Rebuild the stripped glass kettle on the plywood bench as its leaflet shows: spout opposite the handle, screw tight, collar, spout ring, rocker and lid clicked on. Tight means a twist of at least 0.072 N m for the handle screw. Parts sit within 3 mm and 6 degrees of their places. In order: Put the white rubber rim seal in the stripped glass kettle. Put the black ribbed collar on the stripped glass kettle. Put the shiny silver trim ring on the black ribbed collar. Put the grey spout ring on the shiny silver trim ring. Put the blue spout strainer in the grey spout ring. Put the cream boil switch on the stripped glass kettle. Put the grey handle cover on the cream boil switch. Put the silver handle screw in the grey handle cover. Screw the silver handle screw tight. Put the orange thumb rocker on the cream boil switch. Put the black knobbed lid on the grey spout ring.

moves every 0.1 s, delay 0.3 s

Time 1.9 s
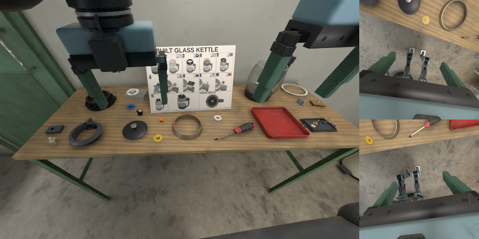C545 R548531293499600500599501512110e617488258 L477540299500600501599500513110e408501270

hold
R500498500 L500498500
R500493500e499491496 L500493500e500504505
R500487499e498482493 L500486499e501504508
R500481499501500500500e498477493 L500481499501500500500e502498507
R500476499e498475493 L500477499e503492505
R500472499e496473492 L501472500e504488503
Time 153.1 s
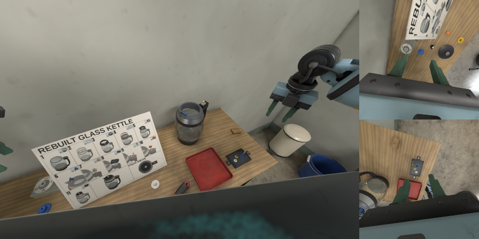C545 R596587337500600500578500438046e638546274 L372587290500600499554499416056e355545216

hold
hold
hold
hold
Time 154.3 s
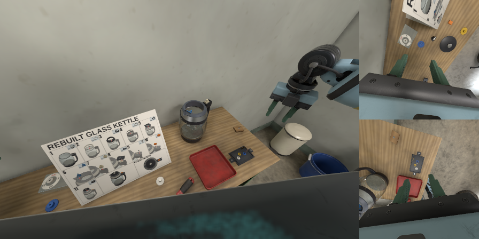C545 R596587337500600500578500438046e637546273 L366588281500600499554499416056e356543206

L466520453e518494461
L467522452e518495466
L467522453
L468524454
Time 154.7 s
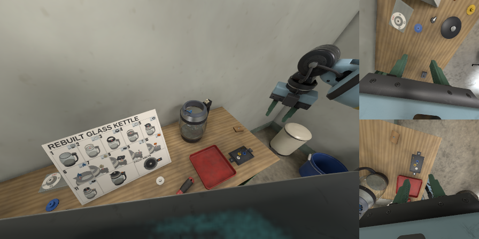C545 R596587337500600500578500438046e637546274 L352597261500600500554500416056e362539185

L468526454
L468528455e511503484
L469530456e508507488
L471533458e505509492
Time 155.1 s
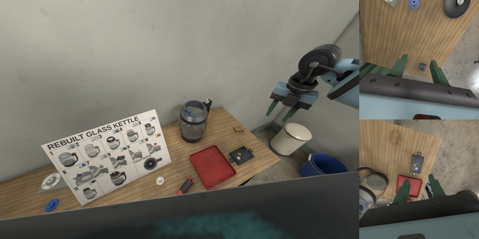C545 R596587337500600500578500438046e637546274 L336608238500600500554499416056e371537171

L472536459
L474541463
L477545469
L483546477
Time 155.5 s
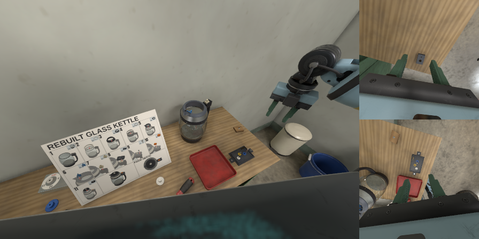C545 R596587337500600500578500438046e638546273 L325620221501600500554499416056e373539167

L490543486501500501500e493522509
L495534493
L498524498
L500512500
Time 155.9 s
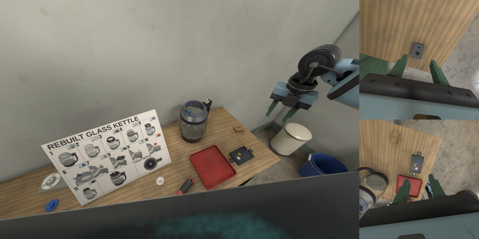C545 R596587337500600500578500438046e638546274 L316639207501600500554499416056e371546170

L500504501
L500500500
hold
L500501501
